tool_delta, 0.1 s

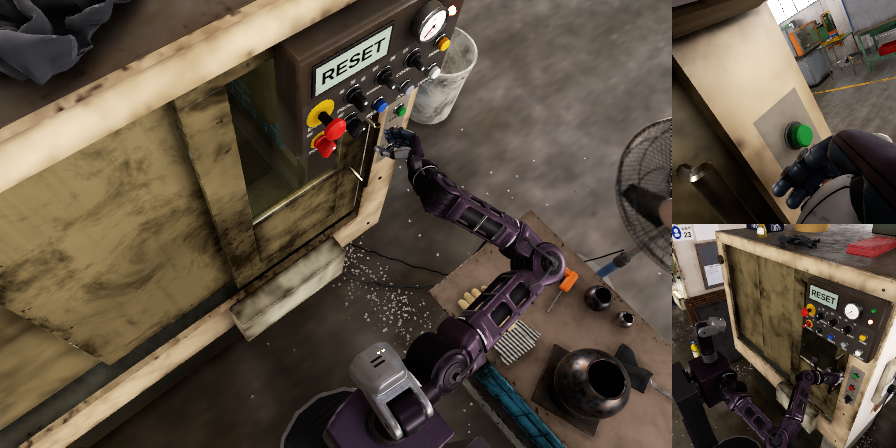R 164 974 670, -81 37 45, 50 4 87, 35, tips 12 15 105, 17 62 106, 3 62 105, -11 63 102, -23 65 92. Camera 2289, 5 90 43, 100 -6 0

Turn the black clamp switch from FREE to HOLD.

R477510483500503518499t500501500i500500500m500500500r500500500l500500500
